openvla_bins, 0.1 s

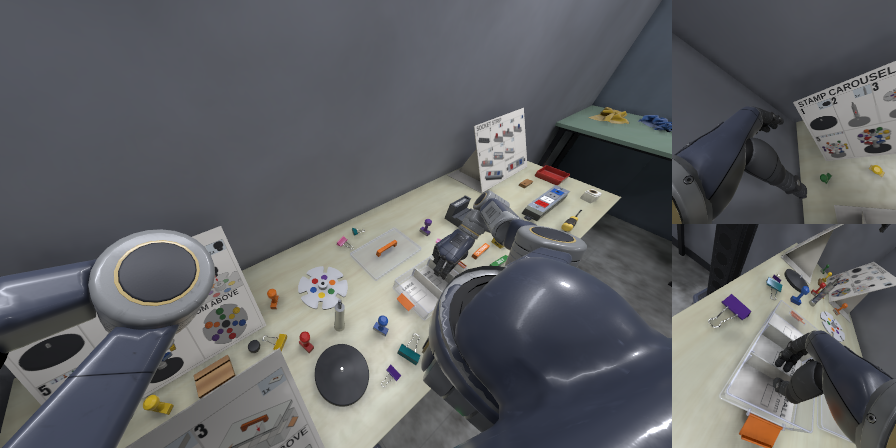R 344 151 766, -4 76 65, -83 33 -44, 16, tips 14 31 124, 24 62 125, 6 62 125, -10 40 62, -22 40 55. L -491 171 246, -1 73 68, 81 40 -43, 96, tips 15 12 123, 21 -106 124, 4 -106 125, -13 -107 122, -28 -104 102. Base. Camera 667, 0 -73 -68

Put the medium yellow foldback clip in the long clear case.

128 123 124 128 128 128 43 128 128 128 128 128 128 128 128 128 128 128 128 128 128 128 128 128 128 128 128 128 255 128 128 128 128 128 128 128 128 128 128 128 128 128 128 128 128 128 128
